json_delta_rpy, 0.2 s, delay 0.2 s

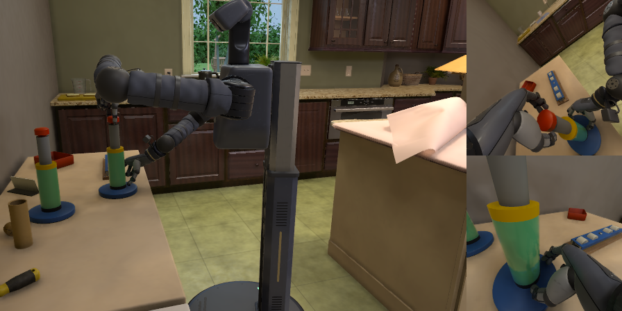R 491 -123 34, 33 49 -81, 88 -47 8, 55, tips 21 18 124, 24 89 126, 9 87 123, -10 41 64, -22 40 58. L 508 -88 296, 1 1 -100, -41 91 0, 46, tips 16 -16 124, 24 -77 125, 6 -77 125, -10 -42 58, -22 -41 52. Base. Camera 109 1299 546, -4 -96 -27, -100 3 2

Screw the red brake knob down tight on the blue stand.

{"right": {"grip": 0.72}, "left": {"rotation": {"roll": 0.1, "pitch": 0.0, "yaw": 21.3}, "grip": 0.49, "ring": {"ring_x": 0.1, "ring_y": 0.0, "ring_z": 1.3}, "little": {"little_x": -0.2, "little_y": -0.4, "little_z": 1.1}}}
